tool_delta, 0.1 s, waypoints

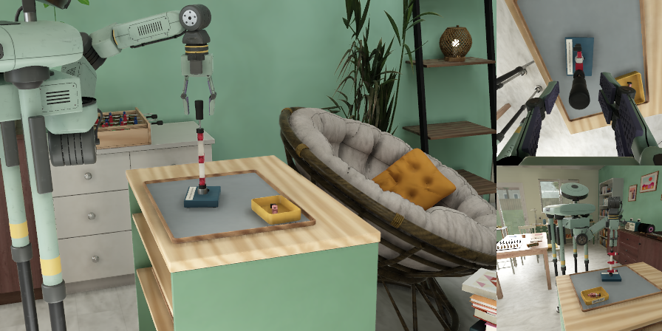R -143 337 1788, 0 100 0, 100 0 -1, 57. Base. Camera 615, -1 27 96, 100 2 0

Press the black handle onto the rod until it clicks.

R500500470500501500500 B500501500
